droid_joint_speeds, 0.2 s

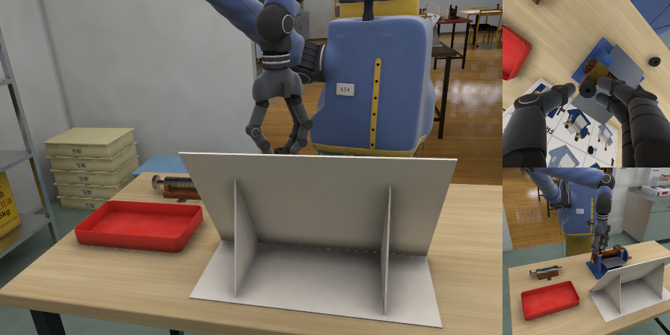R joints 130 19 -117 96 -74 35 25, 773 -42 176, 1 0 -100, -74 67 -1, 36, tips 0 -30 177, 15 28 178, -15 28 178. Torso joints 448. Camera 1589 312 492, -82 -43 -38, -44 89 -7

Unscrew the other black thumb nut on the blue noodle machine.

[-0.14, 0.07, 0.21, -0.01, -0.18, -0.10, 1.82, 0.76, 0.000, 0.000, 0.000, 0.000, 0.000, 0.000, 0.000, 0.000, 0.000, 0.006]
